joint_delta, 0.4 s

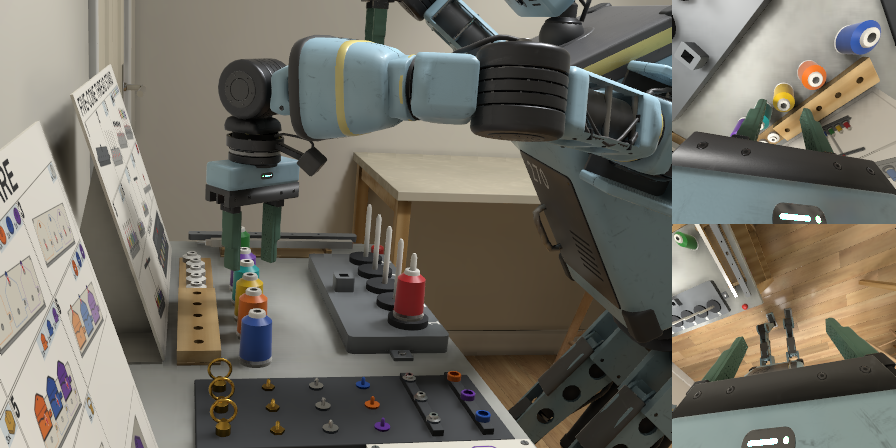R joints 160 34 -90 100 -52 105 -109, 406 -148 336, 0 0 -100, 0 -100 0, 110. L joints 135 44 -110 79 -77 84 -16, 595 323 85, 0 0 -100, 75 66 0, 48. Torso joints 382. Base. Camera 573 1288 383, -8 -96 -25, -100 7 7

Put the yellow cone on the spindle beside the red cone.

L464502495507480463506500 B500500500
